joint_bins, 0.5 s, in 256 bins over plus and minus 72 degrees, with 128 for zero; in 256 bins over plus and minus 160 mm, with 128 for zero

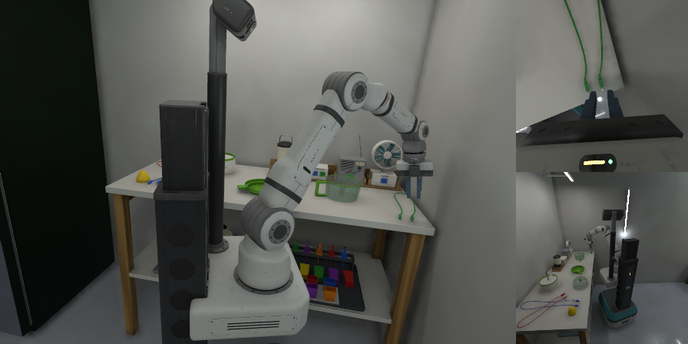R joints -24 27 87 -10 60 151, 615 208 97, 15 -9 -98, 83 -53 18, 19. Torso joints 309. Base. Camera -70 -689 452, 13 95 -30, 99 -12 6

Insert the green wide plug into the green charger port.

128 128 128 128 127 128 45 124 128 128 128
